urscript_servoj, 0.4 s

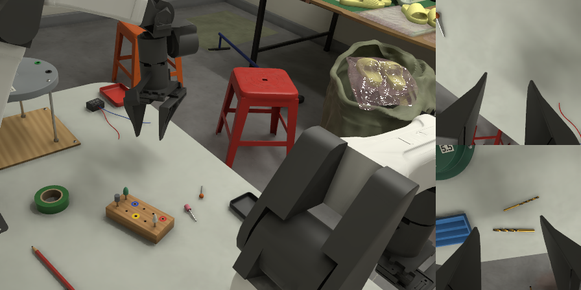R joints 0 28 71 84 90 0, 398 -296 114, -6 1 -100, -1 100 1, 75. L joints 5 23 85 71 81 36, 398 221 92, 1 -15 -99, -53 84 -13, 51. Camera -17 -415 598, 57 59 -57, 76 -64 11
servoj([0.0075, 0.4960, 1.2448, 1.4648, 1.5637, -0.0034]) # right
rq_move(0) # right
servoj([0.0796, 0.3978, 1.4805, 1.2450, 1.4197, 0.6364]) # left
rq_move(82) # left

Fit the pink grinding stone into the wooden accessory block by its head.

servoj([0.2057, 0.3778, 1.6439, 1.0553, 1.2789, 1.1781]) # left
rq_move(112) # left
